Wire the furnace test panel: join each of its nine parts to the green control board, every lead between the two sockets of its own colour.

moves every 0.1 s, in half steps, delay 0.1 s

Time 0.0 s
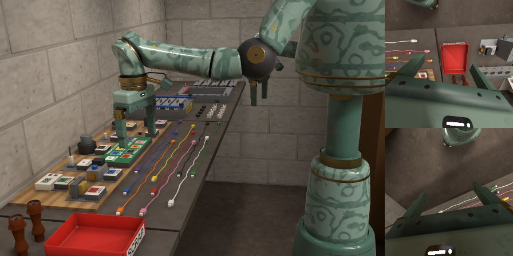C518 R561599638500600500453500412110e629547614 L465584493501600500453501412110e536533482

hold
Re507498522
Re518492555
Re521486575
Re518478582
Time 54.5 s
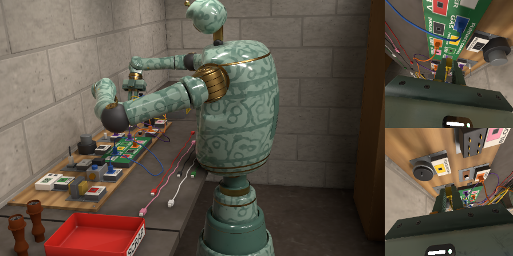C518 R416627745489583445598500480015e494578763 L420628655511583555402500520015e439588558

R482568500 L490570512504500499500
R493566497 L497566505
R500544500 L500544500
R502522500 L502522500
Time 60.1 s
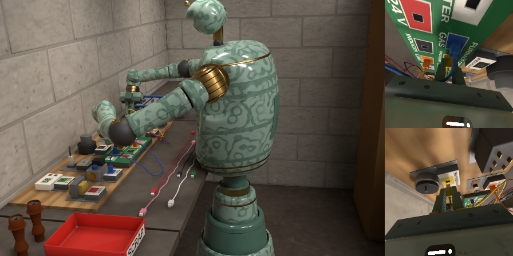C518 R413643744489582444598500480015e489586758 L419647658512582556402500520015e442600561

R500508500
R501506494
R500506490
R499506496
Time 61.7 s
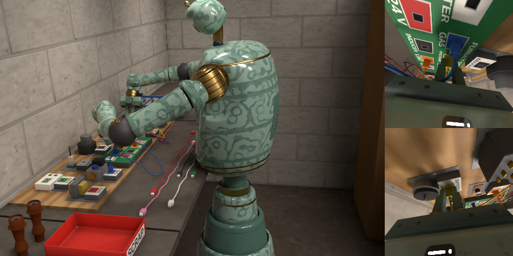C518 R413647743489582444598500480015e489588757 L419647658512582556402501520015e442600561

hold
hold
L501496504
hold
L501494504
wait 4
R502498502498500500510 L501498504502500502510
R502502502498500500508 L501500504502500502508
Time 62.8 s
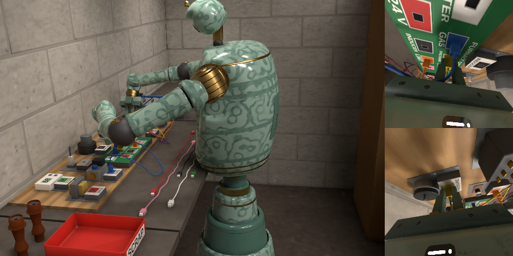C518 R413647743489582444598500480015e489588757 L419647658512583555402501520015e441600562

hold
R500498502 L500498498
R502476508 L500476488
R505452515502500500500 L498448478
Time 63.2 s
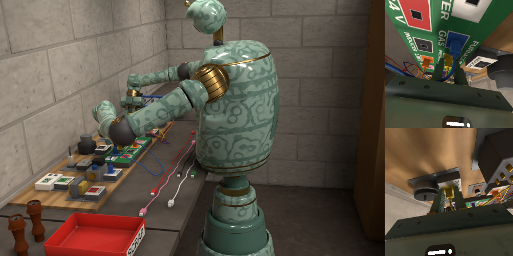C518 R413647744489582443598500480023e489587758 L419647658512582556402500520023e441599561

R515428524506500499500e519456525 L499424464494500501500
R521416524514500497500 L502412451486500503500
R531426512527500493500 L511424443471500506500
R542448496541500490500 L518450437457500509500
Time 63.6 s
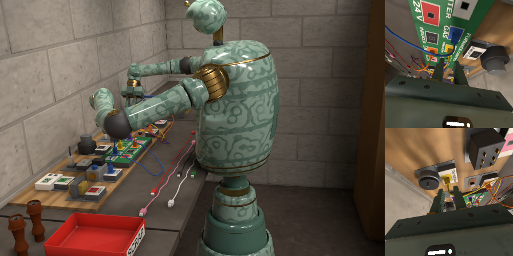C518 R416631749490586451598500480023e495577764 L419630649510586550402500520023e439586555

R553472479547498489500 L525474430451500510500
R565488467549498488500 L531488420449500510500
R575494456549500488500 L537496409447500511500
R582496449549500488500 L543498400447500511500
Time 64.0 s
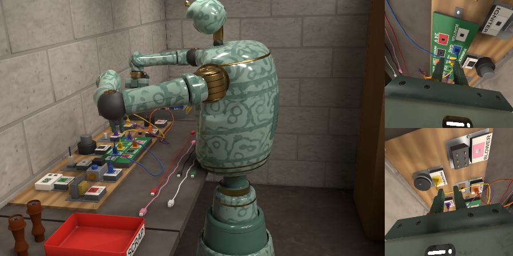C518 R429625744496599485598500480023e503570768 L425625633502599516402499520023e437571553

R585500446548500486500 L545500397447498511500
R587500446548500486500 L545500397447498509500
R585500446548500486500 L545500397447500509500
R585500446548500486500e440456465 L543500398447500511500
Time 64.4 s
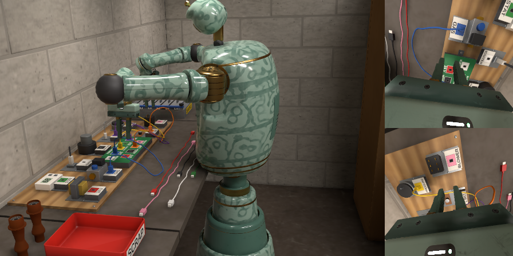C518 R447625733504597522598501479023e500564767 L434625611494597477402499520023e438558552

R570498451548500486500e417446443 L526500407449500510500
R554500456550500486500 L510500416447500509500
R546510464548500486500 L509510431449498508500
R540516474542500487500 L514518446455498509500
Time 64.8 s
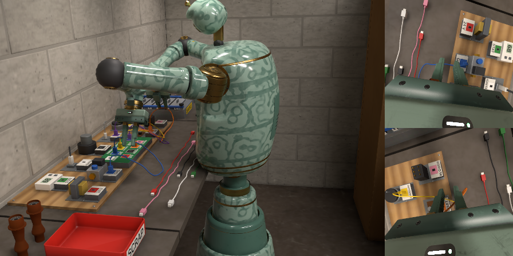C518 R462625723511582556598501480023e481553752 L439626592487581443402500521023e437549560

R524510485525500493500 L510512469473500506500
L504502489490500502500
R502500500
R502500500500500498500
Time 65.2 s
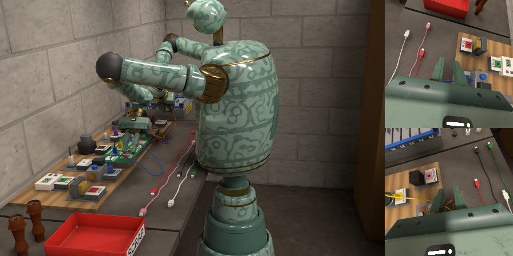C518 R466627720514572568598500480023e474551744 L441628586485570430402500521023e436548566

hold
hold
hold
hold
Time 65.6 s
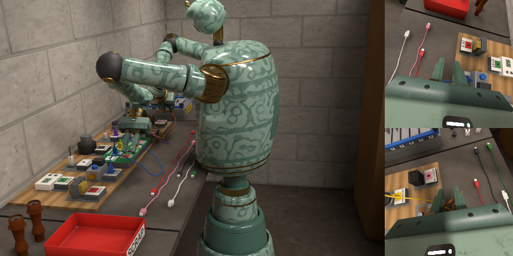C518 R466627720514572568598499480023e474551743 L441628586485570430402500521023e436548566

L502498502
R500500500
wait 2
B499500500
B490500500
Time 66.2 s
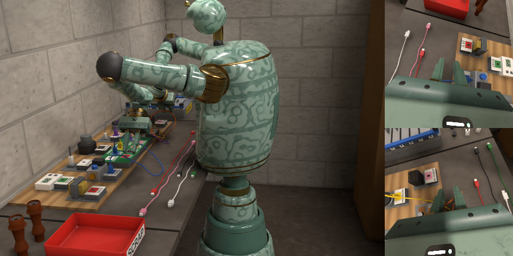C518 R466627720514572568598499480023e474551744 L441628587485570430402500521023e436548566

B476500500
B464500500
B459500500
B465500500
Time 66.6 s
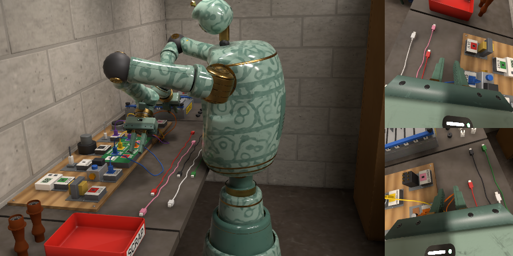C518 R477627718515572568598499480023e488551741 L452628584485570430402500521023e450548563

B481500500
hold
hold
hold
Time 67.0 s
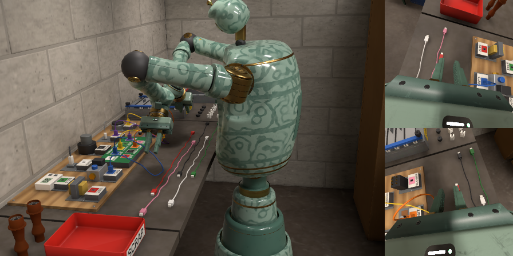C518 R485627717514572568598500480023e493551740 L460627583485570430402499521023e455548562

hold
hold
hold
hold
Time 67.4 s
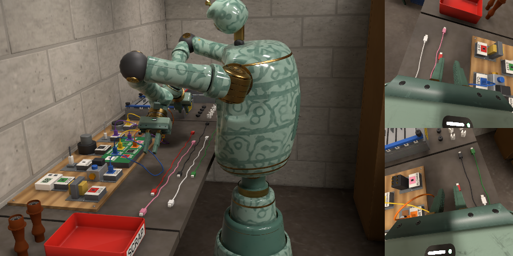C518 R484627717514572568598500480023e492551740 L459628583485570430402500521023e455548563

hold
hold
R521514492514500497500 L516514489488500502500
R538530486525500495500 L528532478476500505500
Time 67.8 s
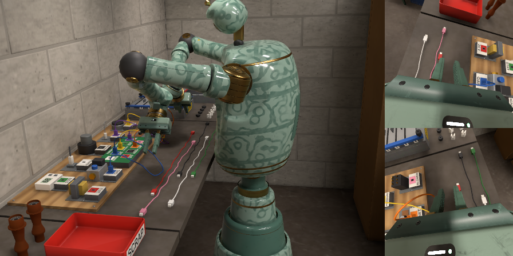C518 R485628717515571569598500480023e490551737 L460628583485569429402499521023e454549565

R534540487525500495500 L528544478478500504500
R523550491518500496500 L524552485484500503500
R513564495508500498500e478562472 L515564491e491564524
R506570499502500500500e490570490 L505570497e493570505
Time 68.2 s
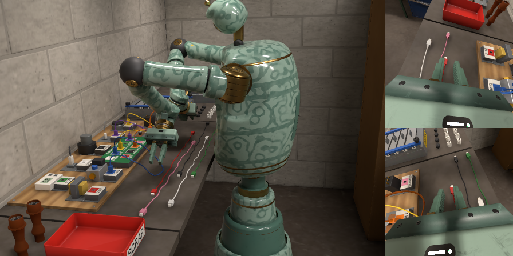C518 R491638714516558580598500480023e482561725 L465639578483557420402500521023e452559575

R502554500e495554497 L502554498e498554500
R500530500e500530500 L500530500e498530500
R502514500e500514502 L502512500
Re502508502
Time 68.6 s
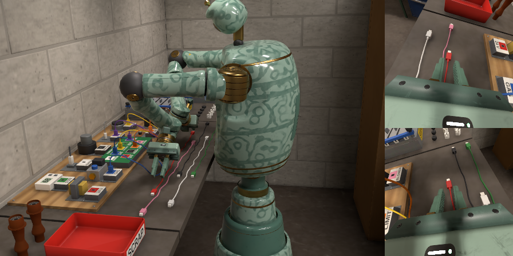C518 R491649714517557580598500480023e481569724 L465649578483557420402500521023e451567575

L500500500
hold
hold
hold
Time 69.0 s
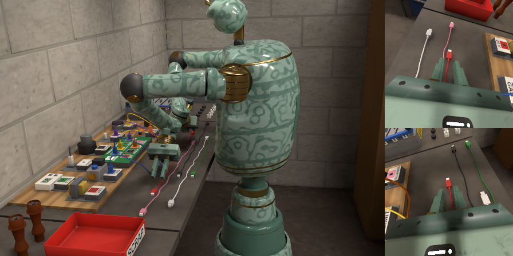C518 R491649714517558580598500480023e481569725 L465649578483558420402500521023e451567575

R500498500
hold
R500498500
hold
R500498500
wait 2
R505506513 L497506486
R508512529502498500500 L493512473498498500500
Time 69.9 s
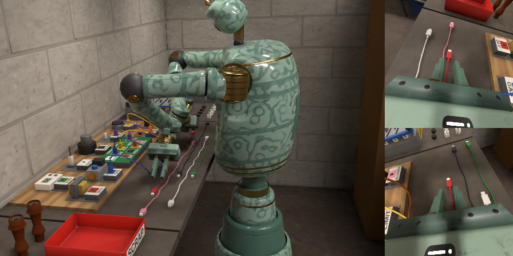C518 R491649714516558580598500480023e482569726 L465649578483558420402500521023e451567574

R509518537 L491518465
R507524537500498500500 L490522461
R506524531500498502500 L492524469e505534452
R506522521 L496522480e506538458
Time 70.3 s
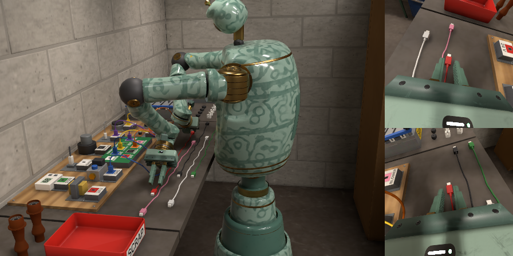C518 R493653722516557581598500481023e485573732 L463654570484557419402500520023e452572566

R504516509 L498516488e504524479
R501512504 L499510496e503512493
R500506500 L500508498
hold
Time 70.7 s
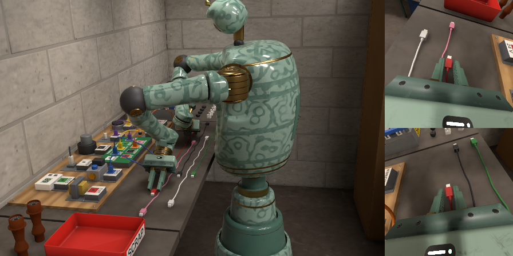C518 R493656724515557581598501481023e486575733 L463656568484557419402500520023e452575563

hold
hold
hold
R500504500498500500477 L500506498502500502477
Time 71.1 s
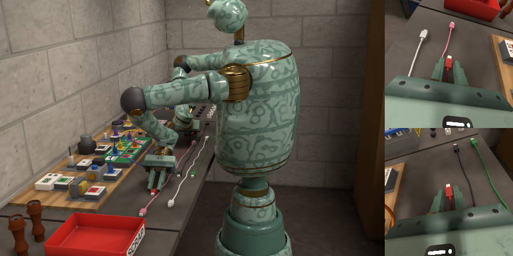C518 R493656724515557581598500482023e486575732 L463656568484556419402501520023e453576563

hold
L496506499502500502500
hold
R497490496 L496496501
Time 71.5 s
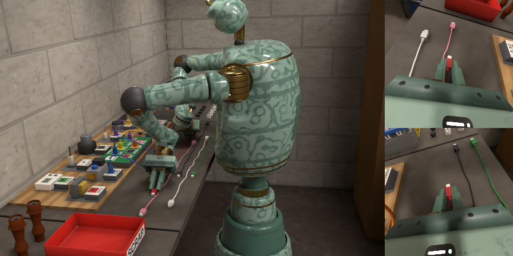C518 R493656724515557581598500482015e486575733 L463656568484556419402501520015e453576563

R496466491 L497478507
R492432481496500501500e498442502 L500452512506500501500
R488402472488502502500e508416511 L505424515512500498500
R472396463476502505500e524410526 L487414519524500495500
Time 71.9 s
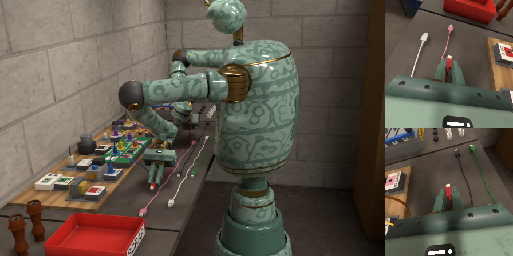C518 R491643721514561578598501482015e486563734 L463646571484561422402500520015e452566561

R451410457463500507500e542432545 L451422520535500491500
R442430446455500509500e545462550 L436432515545500489500
R452450432451500510500 L442442506549500490500
R456468415449500510500 L456450495549500492500
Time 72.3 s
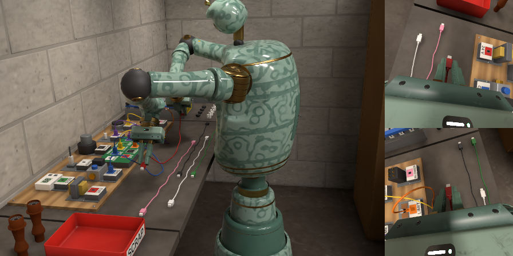C518 R482628711511580558598500481015e493553741 L453633574489581442402501520015e458558543

R450486404449500512500 L474462483549500490500
R436498397449500512500 L473474477549502490500
R421502391449500510500e482558489 L462484473549502490500
R410502389449500510500e475566478 L449492471549500490500
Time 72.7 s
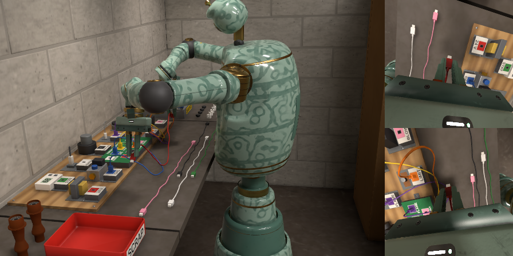C518 R468625686504598520598500481015e492561742 L444625570497598481402501520015e478564516

R409502392447502513500 L438498474549500490500
R408504390448502515500 L430500475549502490500
R410504388448500515500 L428500476549502492500
R413502391447500513500 L430500477549500492500
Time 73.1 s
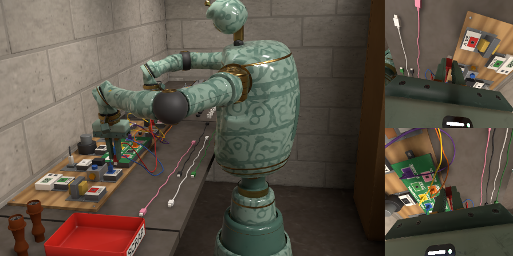C518 R449625662497598482598500481015e487575735 L430625564505598519402501520015e485568510

R419502400447502513500 L436502478549500490500
R432502418453502511500 L448504484545500491500
R449502439462502512500 L462504491536500495500
R462510451473500507500 L472518493524500497500
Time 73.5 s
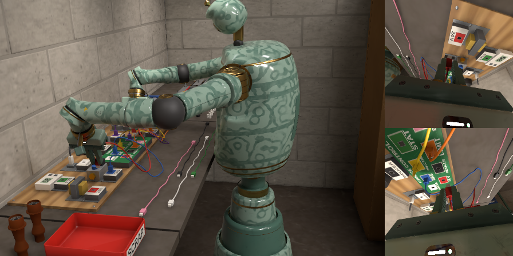C518 R434626644490586450598500480015e485588727 L417625560510586550402500520015e481572513

R467524456485500505500 L476542495514500497500
R472544463 L480558494
R484566481 L491564496502500500500
R497566495 L500552500
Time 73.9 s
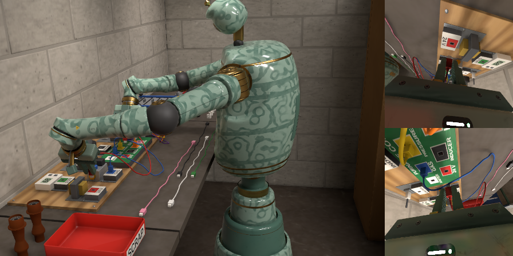C518 R428635636489583445598500480015e484595720 L413637559511582556402500520015e477577517

R502544500 L502532502
R502522500 L502514502
R502510500
L500500500
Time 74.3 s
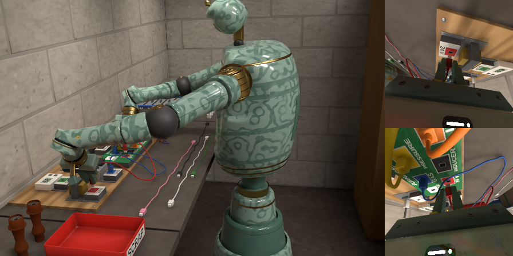C518 R428641636488582445598501480015e486599719 L413641559511582556402500520015e477579518

L500500500
hold
hold
hold
R502508498498500498500 L500510502
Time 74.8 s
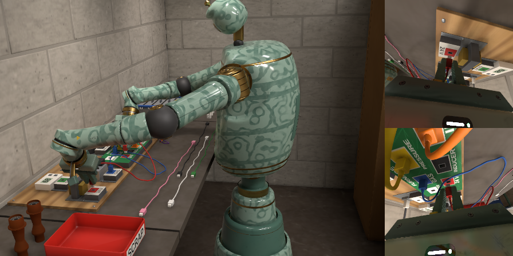C518 R428641636488582445598500480015e486599719 L413642559511582556402500520015e477579518

R502516498 L500520502500502498500
R502514498498500500500 L498516502
R502508498 L498506502
R501504494 L503504505
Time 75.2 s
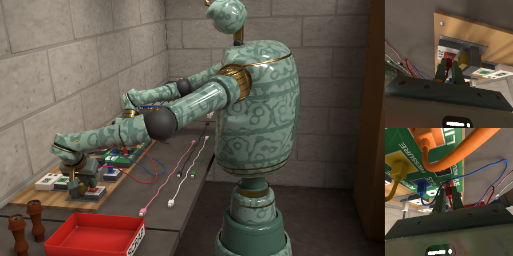C518 R428644636489582443598500480015e486601718 L413645559512582556402501520015e476581519

R498506490 L504506509
R499506496 L503506504
R502506502 L502506502
R500514500 L502514502
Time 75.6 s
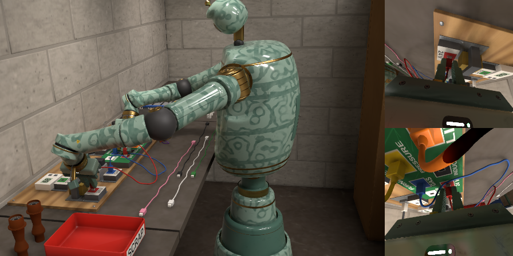C518 R428645635488581443598500480015e486601718 L413646560512582556402500520015e476581519

R502520500 L503520504
R502528500 L503528504
R502536500 L503534504
L503530504
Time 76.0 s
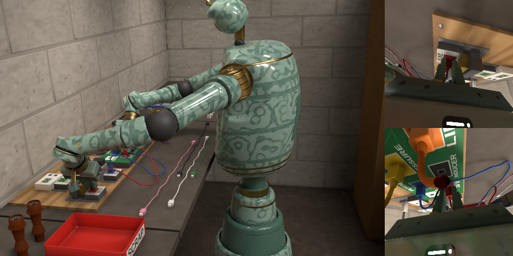C518 R428646635487580442598501480015e487603717 L413647560511581557402500520015e475583520

L503526504
R500512498 L502512502e502494498
R500498498 L503500504
R500496500 L503496504
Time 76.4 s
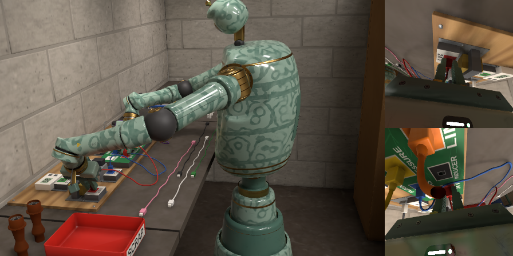C518 R428646635488581443598500480015e487602717 L413647560512582556402500520015e475582520

hold
hold
hold
hold
R502498500500500500510 L503498504502500500510
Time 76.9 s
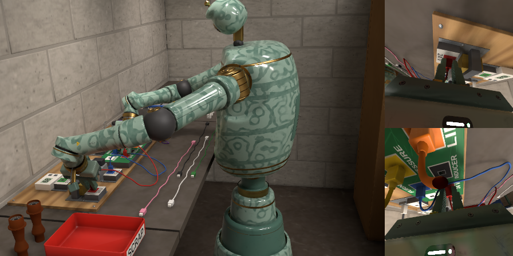C518 R428646635489582444598499480015e486602717 L413647560512582555402500520015e475581519

R502500500500500500508 L503500504502500500508
L502502502
R500498502 L500498498
R502478510 L500480492
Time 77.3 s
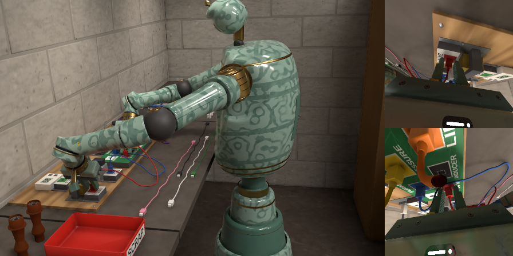C518 R428646635489582444598500480023e486602717 L413647560512582556402500520023e475581520

R506452519 L499458484498500500500
R515428532506500499500 L501434475494500501500
R523412542514500497500 L504418469486500503500
R533426544527500493500 L514428469473500507500
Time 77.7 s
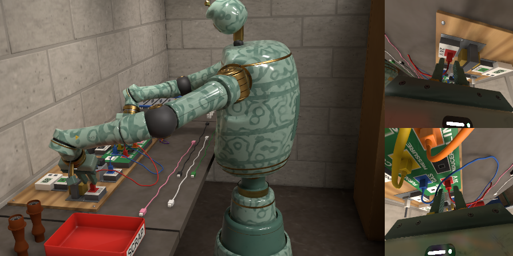C518 R430635640489584446598500480023e485593724 L413637556511584553402500520023e478576516

R545452540540500488500 L526448476459500510500
R555474538546500487500 L539464480453502509500
R567488540549500488500 L550476484453502509500
R580494545551500488500 L561488488451500510500
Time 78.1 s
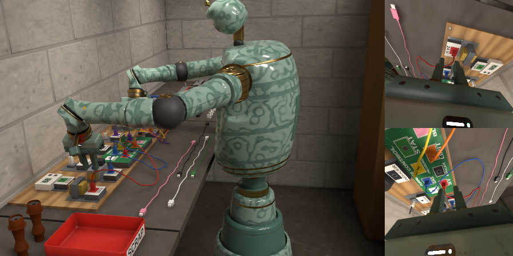C518 R440626649495596474598499479023e482577725 L420626550505597525402500521023e485569510

R589496549550502486500 L569496490451500510500
R592498551550502486500 L573500489451502510500
R592498551550500486500 L573500489453502509500
R594498550550500486500 L568500492451500510500e502490498
